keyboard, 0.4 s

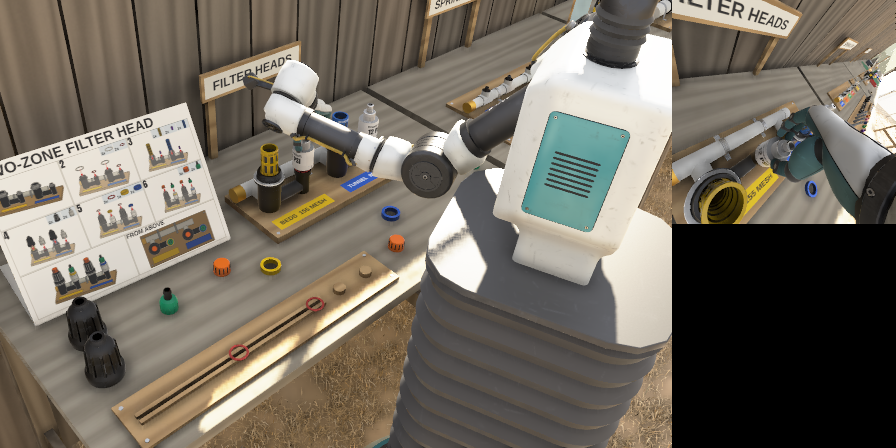R -20 832 1259, 0 100 -1, 29 1 96, 36, tips 15 21 124, 24 72 126, 6 73 125, -10 41 59, -22 40 53. Base. Camera 987, 4 65 76, 100 -6 0

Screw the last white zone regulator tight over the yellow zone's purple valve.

> a1 s1 q46 x2 thumb 0 2 0 middle 0 -2 0 ring 0 -1 5 little -1 0 1
